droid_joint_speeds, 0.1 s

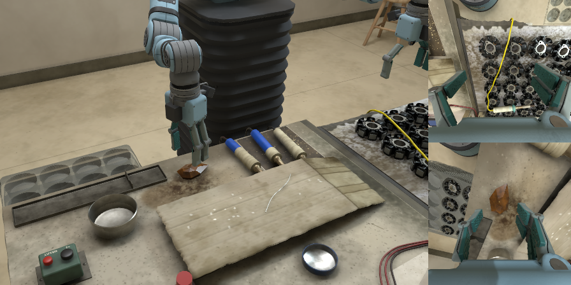R joints 40 20 67 16 -108 60, 470 -355 74, 0 0 -100, 93 37 0, 68. L joints 67 0 44 0 -111 0, 554 212 187, 0 0 -100, 0 100 0, 120. Torso joints 342. Camera 1188 -651 627, -73 37 -57, 45 89 0

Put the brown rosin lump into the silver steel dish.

[0.01, -0.01, -0.03, -0.01, 0.02, -0.01, 0.44, 0.01, 0.00, -0.04, 0.00, 0.02, 0.00, 0.00, 0.000]
